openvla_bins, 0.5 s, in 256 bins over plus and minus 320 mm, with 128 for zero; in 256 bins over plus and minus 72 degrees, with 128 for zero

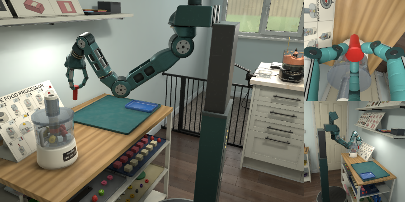R -377 -75 1301, -11 93 36, 79 30 -53, 27, tips 0 -21 151, 19 11 151, -20 11 151. Base. Camera 699, 2 -94 -35

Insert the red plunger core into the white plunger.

113 112 81 129 118 120 21 128 128 128 128 128 128 128 128 128 128 128 128
